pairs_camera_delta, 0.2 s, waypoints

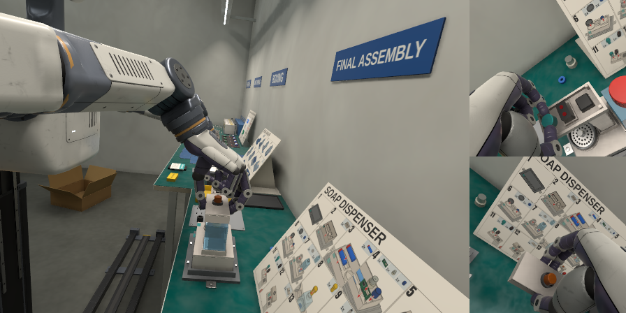R -31 86 502, -12 97 22, 99 10 9, 36, tips 15 21 124, 24 72 125, 7 72 125, -10 43 56, -22 41 51. L -43 81 772, -15 97 18, -99 -14 -10, 6, tips 18 -31 107, 18 -60 108, 7 -44 65, -10 -42 58, -21 -41 52. Base. Camera 447, 12 -97 -22

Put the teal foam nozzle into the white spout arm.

R: position x=+0 y=+0 z=+0 grip=-15 thumb thumb_x=+3 thumb_y=+29 thumb_z=-8 index index_x=-2 index_y=-15 index_z=-4 middle middle_x=-1 middle_y=-13 middle_z=-5 ring ring_x=+1 ring_y=+0 ring_z=+0 little little_x=+0 little_y=+0 little_z=+0 | L: position x=-1 y=+1 z=+0 grip=+6 thumb thumb_x=+0 thumb_y=+5 thumb_z=+1 index index_x=+0 index_y=-4 index_z=+0 middle middle_x=+0 middle_y=+0 middle_z=+0 ring ring_x=+0 ring_y=+1 ring_z=+0 little little_x=+0 little_y=+0 little_z=+0 | base forward=+0 left=+0 turn_left=+0.0
